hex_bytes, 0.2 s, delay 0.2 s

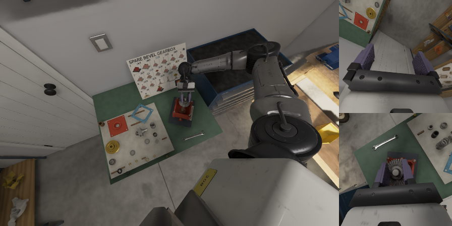R 96 605 330, 2 67 -74, -100 -1 -4, 31. L -508 195 -127, 0 100 0, -68 0 -74, 94. Base. Head -47 68. Camera 1627, 0 93 37, 100 0 0

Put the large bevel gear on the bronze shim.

6F87FC8EB800800800C55800800800800800800000800800800800800
